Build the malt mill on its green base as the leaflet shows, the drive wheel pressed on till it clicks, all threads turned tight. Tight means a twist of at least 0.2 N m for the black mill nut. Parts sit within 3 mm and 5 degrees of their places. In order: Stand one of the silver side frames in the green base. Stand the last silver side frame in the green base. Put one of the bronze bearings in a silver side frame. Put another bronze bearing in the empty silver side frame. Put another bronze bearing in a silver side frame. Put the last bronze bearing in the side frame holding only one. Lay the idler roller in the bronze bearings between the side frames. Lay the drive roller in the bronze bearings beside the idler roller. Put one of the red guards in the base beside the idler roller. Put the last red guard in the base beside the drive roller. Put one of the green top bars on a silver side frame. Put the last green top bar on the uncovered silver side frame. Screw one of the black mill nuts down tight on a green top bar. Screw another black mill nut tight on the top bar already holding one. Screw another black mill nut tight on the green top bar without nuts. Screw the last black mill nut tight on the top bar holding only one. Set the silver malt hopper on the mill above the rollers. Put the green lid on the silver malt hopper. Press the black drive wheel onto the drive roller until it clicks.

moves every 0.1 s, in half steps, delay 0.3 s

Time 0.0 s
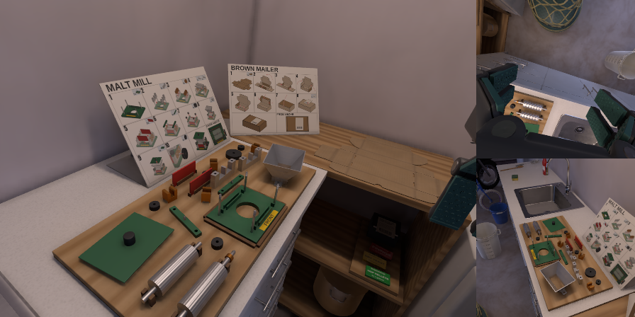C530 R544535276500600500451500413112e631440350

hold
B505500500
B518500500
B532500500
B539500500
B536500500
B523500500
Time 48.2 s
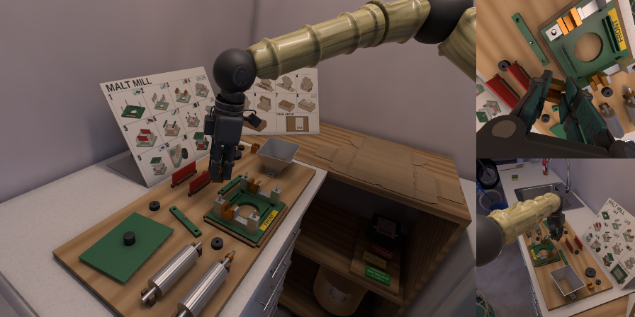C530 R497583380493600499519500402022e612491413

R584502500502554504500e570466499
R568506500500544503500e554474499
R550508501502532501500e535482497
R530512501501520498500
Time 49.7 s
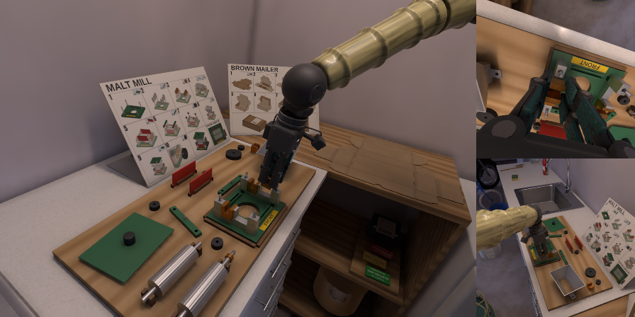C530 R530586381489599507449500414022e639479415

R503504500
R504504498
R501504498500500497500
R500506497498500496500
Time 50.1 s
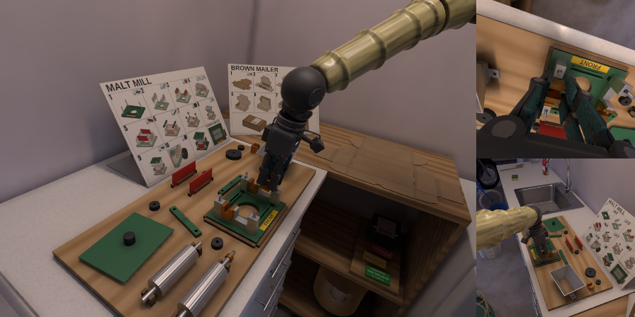C530 R529588381488599507449500414022e638478415

R497508500496500492500
R498508503493500489500
R496510502493500489500
R496512499493500489500
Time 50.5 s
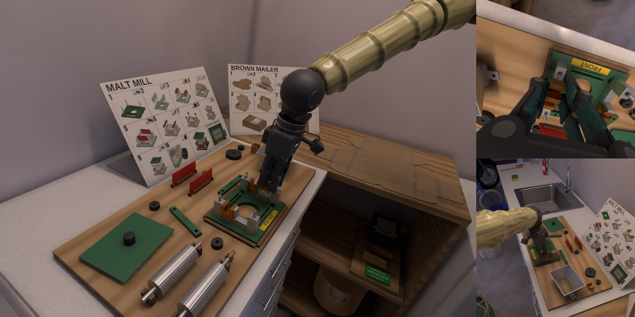C530 R529589381490599507449500414022e637479415

R497512500495500491500e482516506
R497516500e487516507
R499518502
R500510500
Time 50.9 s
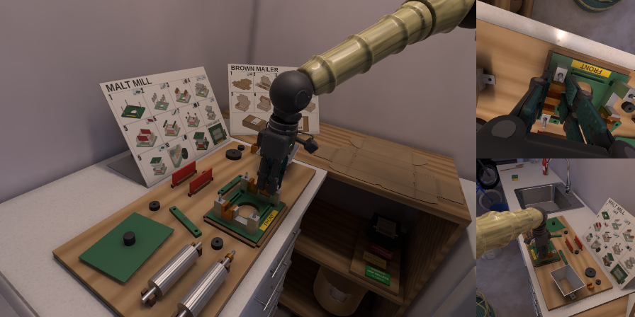C530 R529591381498600502449500414022e633481416

R500502500500500500500
R498500499
R498500499
hold
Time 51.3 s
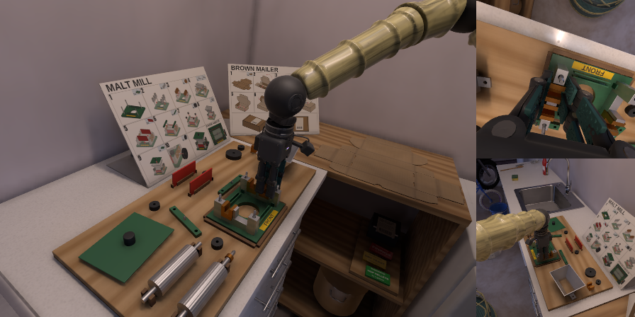C530 R529594381500600500449500414022e631483417

hold
R500500500500500500510
hold
hold
hold
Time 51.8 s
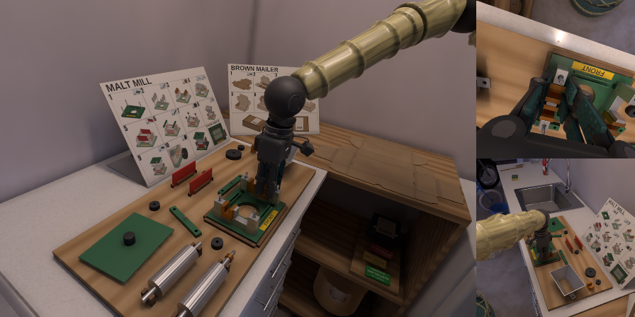C530 R529594381500600500449500414022e631484417

R500490497
R500472497
R500454513500508500500
R499446540500526500500e528486499
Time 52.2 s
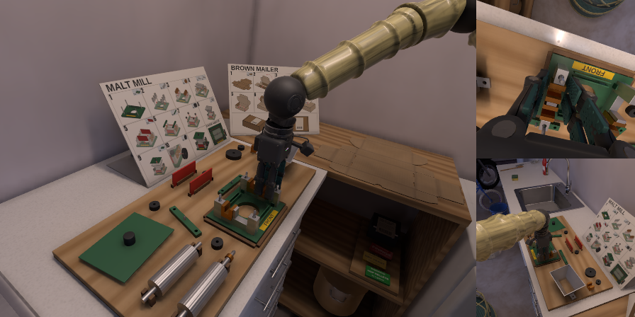C530 R529594382500600500449500414032e631484417

R498452567500542500500e530490501
R496470586500552500500e523496503
R494484595500558500500e516498502
R495492598501560498500e509500502
